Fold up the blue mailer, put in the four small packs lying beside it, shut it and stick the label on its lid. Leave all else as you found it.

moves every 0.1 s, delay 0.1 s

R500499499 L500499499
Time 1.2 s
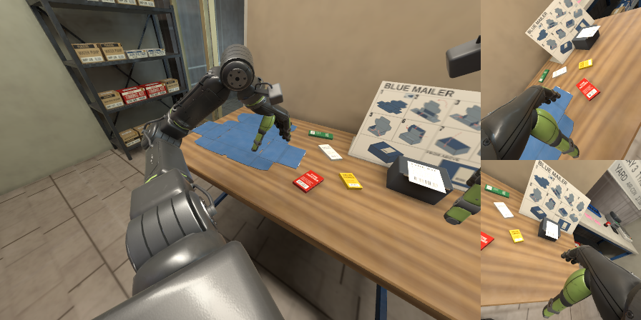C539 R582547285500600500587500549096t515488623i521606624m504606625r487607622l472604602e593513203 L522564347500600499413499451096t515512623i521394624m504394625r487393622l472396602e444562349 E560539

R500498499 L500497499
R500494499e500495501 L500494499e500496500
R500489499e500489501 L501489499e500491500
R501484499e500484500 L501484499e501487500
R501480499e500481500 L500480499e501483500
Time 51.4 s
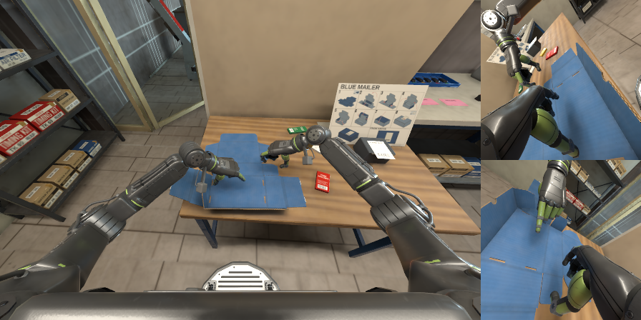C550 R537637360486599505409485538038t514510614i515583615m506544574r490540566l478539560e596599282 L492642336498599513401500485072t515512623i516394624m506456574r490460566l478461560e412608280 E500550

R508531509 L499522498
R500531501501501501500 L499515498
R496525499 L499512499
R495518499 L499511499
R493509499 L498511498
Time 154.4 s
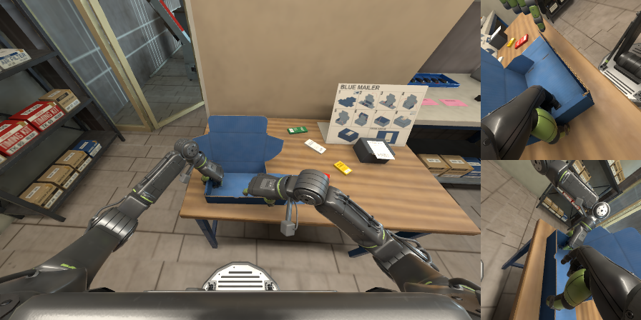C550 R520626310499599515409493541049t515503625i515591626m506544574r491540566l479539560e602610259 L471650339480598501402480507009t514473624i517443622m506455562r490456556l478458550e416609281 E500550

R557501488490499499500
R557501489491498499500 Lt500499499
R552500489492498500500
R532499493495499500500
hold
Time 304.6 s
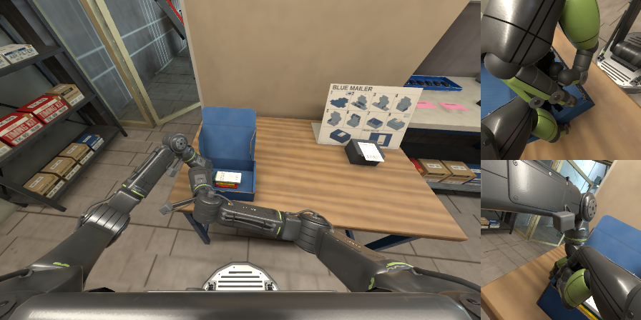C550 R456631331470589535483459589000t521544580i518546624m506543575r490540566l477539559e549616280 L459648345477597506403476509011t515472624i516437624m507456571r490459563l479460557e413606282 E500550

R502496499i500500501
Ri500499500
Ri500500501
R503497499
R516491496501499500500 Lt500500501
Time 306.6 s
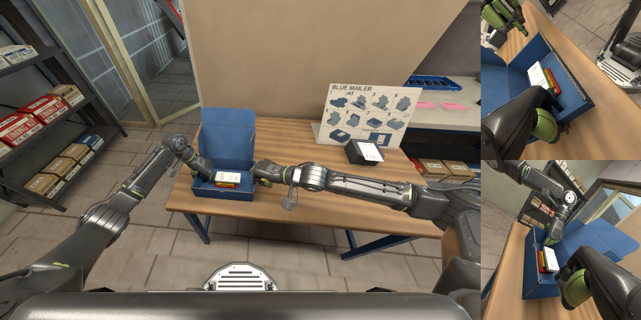C550 R512629330470593520422464551000t521544580i518545624m506543575r490540566l477539559e614579277 L459648345477597506403476509012t515473624i516435625m507456573r490460564l478460557e412606282 E500550

hold
hold
Lt500500501
R499500499
R498500498
Lt500499500
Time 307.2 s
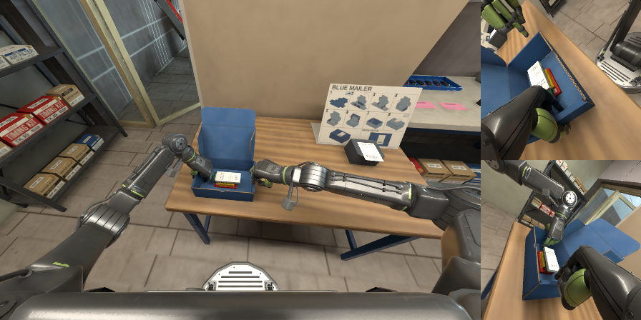C550 R512629330470593520422463551000t521544580i518547624m506543575r490540566l477539559e614579277 L459648345477597506403476509013t515474625i516435625m507456573r490459564l478460557e412606282 E500550

hold
hold
L497492498503499500500t500503500i500496500r500500501l500500501
L494485497506499499500t500504500i500495500m500500501
R500499499 L495477497508499496500i499495500r500500502
L496472498508500493500l501500501
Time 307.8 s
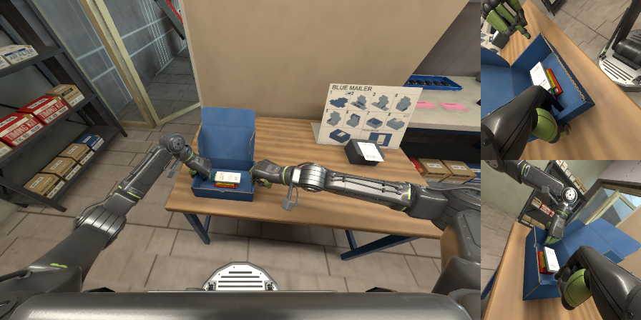C550 R512629330469593520422463551000t521544580i518547624m506543575r490540566l477539559e614579277 L457644345478597512403477507017t515476625i516432625m507456573r490459565l478460558e408606279 E500550

L497470499505501490500
R500500499 L496471500502502487500m500500501
R499503500500501500500 L492476501501502485500l500501501
R499505500500502500500 L487483501499502485500e495501495
R499506499 L485492501497502487500
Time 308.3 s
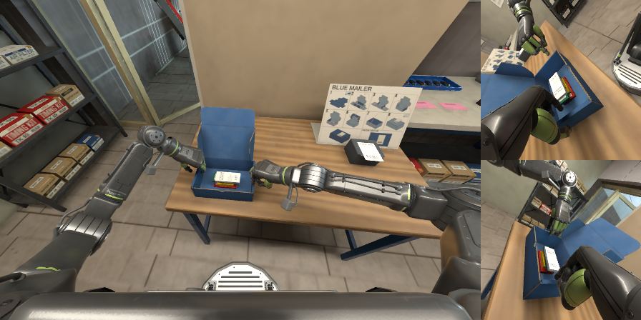C550 R512630330470593520423464552000t521544580i518547624m506543575r490540566l477539559e614581277 L455630345500598518400499508019t515477625i515430625m507456574r490460566l479461560e403605276 E500550

R500505498 L485499501496501490500
R500505498 L490505501495501495500
R500505499 L496508500495500499500
R500504499 L500508500
R501505499i499501500 L500506500
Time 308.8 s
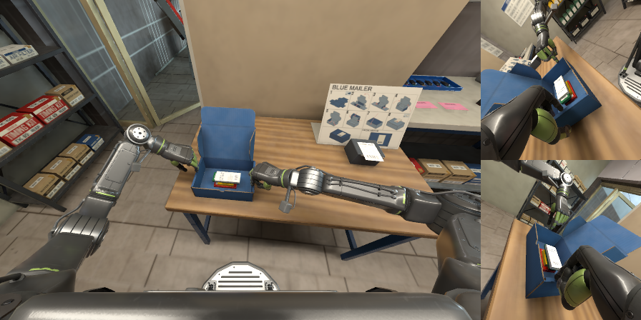C550 R512633330470593521423463552000t521544580i518547624m506543575r490540566l477539559e613582277 L451631346513599511401512510019t515477625i515430625m507456574r490460566l478461560e403605277 E500550

R501507499 L500505499
L500507499
R501507499i499503501
hold
Ri499503501
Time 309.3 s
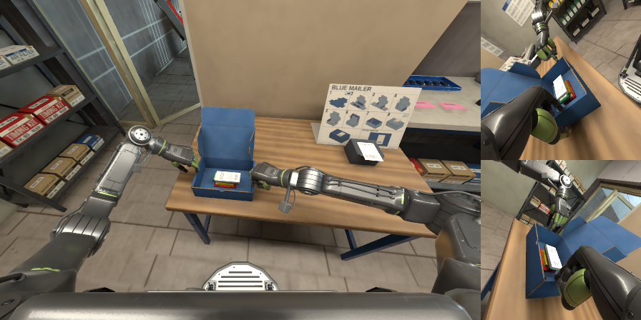C550 R511633331469593521423462552000t521544580i517547624m506543575r490540566l477539559e613583278 L451632347514598511401513510019t515477625i515430625m507456574r490460566l478461560e403605277 E500550

hold
R501507500
R501509500 L499507499i501500501
hold
R502502500i500498499 L499503499
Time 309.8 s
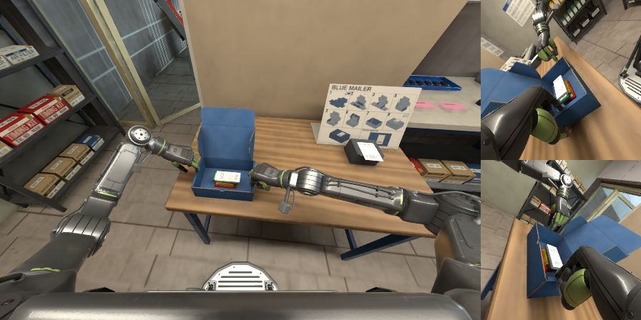C550 R511635330469593521423463552000t521544580i516553626m506543575r490540566l477539559e613584277 L451632347514598511401513510019t515477625i515429626m507456574r490460566l478461560e403605277 E500550

R503492500i500497499 L498497499i501501500
R506481500 L493484498
R510473499i501493498 L485470496
R516472498i500497499 L474466496i500501500
R522475498 L467471498i499500500
